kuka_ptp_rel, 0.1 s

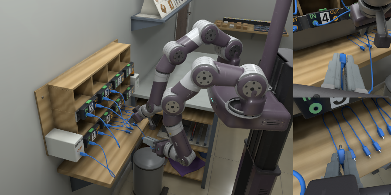R joints -23 59 50 60 73 -41 -25, 514 -149 98, 55 -46 -70, -53 -84 13, 12. L joints -6 83 48 72 -32 -102 149, 417 35 113, 78 -61 -14, -62 -72 -32, 12. Torso joints 955. Base. Camera 373 1042 902, 5 -87 -48, -100 -7 3

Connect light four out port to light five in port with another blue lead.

R: PTP_REL {A1 2.45, A2 -5.18, A3 4.05, A4 2.04, A5 -7.29, A6 -1.55, A7 5.12}
R: GRIP(0.0)
L: PTP_REL {A1 -10.64, A2 -2.15, A3 0.24, A4 1.90, A5 13.89, A6 -0.49, A7 3.53}
L: GRIP(0.0)
